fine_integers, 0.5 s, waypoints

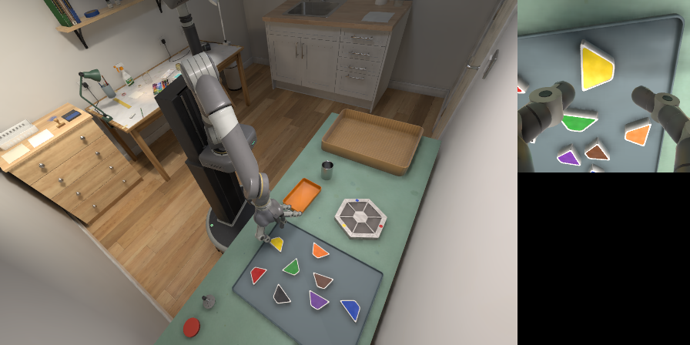R 447 -297 98, 17 -6 -98, 36 93 0, 57, tips 0 -41 175, 30 123 159, 0 39 178, -30 123 159. Base. Camera 693 -658 987, -38 53 -76, 89 42 -15
44706,-29688,9757,5357,29131,-415,5713,0,-4133,17542,3034,12251,15899,0,3910,17795,-3034,12254,15897,0,0,0

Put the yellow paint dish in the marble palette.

45812,-30906,3056,5503,29124,-525,5737,0,-4089,17515,3034,12571,15583,0,3944,17817,-3034,12572,15582,15,0,2
